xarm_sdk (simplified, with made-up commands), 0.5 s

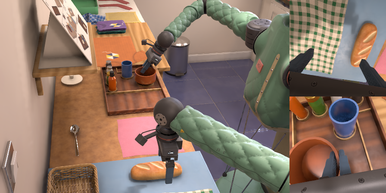R 629 -388 59, 57 3 -82, 5 -100 0, 9. L 667 428 162, 0 0 -100, 0 -100 0, 110. Base. Camera 850 1158 915, -13 -83 -55, -99 14 2
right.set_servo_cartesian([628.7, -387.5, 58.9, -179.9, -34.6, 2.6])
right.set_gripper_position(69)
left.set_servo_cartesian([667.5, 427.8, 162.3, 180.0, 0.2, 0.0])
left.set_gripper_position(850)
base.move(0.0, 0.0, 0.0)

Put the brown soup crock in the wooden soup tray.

right.set_servo_cartesian([628.1, -386.8, 57.4, -179.9, -34.6, 3.1])
right.set_gripper_position(231)
left.set_servo_cartesian([667.5, 428.1, 162.2, 179.9, 0.2, 0.0])
